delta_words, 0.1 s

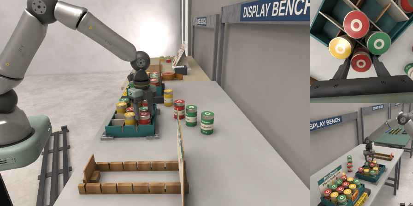R -64 360 792, -1 100 0, 76 0 65, 59. Base. Camera 449, -2 36 93, 100 5 0

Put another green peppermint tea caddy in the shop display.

R right 4 up 36 tipaway 0 B500500500
